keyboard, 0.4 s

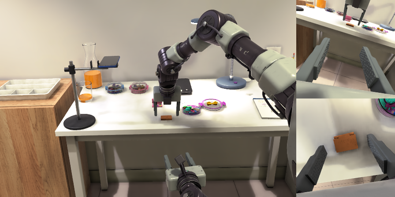R 55 576 1205, -2 94 35, 100 3 -2, 83. L 69 572 856, -15 0 99, 99 0 15, 61. Camera 1355, -2 39 92, 100 4 0

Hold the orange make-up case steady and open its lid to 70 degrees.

R> a1 f9 l1
